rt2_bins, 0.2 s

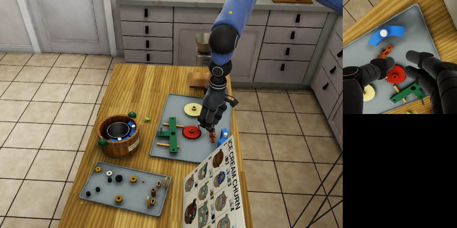R 583 -226 143, -1 0 -100, 51 86 0, 17, tips 0 -20 176, 15 19 178, -15 19 178. Base. Camera 581 627 947, 14 -73 -67, -98 -20 1

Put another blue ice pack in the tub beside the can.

0 102 121 119 127 128 137 227 128 128 128 128 128 128 128 128 128 128 128 128
